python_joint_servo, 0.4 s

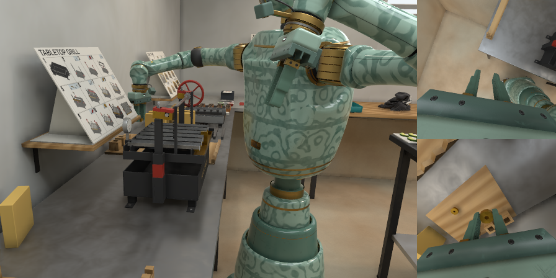R joints 90 82 -96 88 -118 92 -148, 420 -543 159, 1 -1 -100, 79 61 0, 27. L joints 101 89 -65 120 134 -119 -129, 400 431 391, 37 0 -93, -32 -94 -13, 28. Torso joints 342. Base. Camera 769 944 484, -41 -87 -27, -91 41 3
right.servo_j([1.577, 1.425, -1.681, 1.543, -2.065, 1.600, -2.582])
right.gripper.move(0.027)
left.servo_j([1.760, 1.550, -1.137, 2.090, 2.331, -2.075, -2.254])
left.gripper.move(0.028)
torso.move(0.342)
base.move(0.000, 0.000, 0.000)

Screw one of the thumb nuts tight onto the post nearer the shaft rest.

right.servo_j([1.694, 1.393, -1.610, 1.779, -2.171, 1.863, -2.583])
right.gripper.move(0.000)
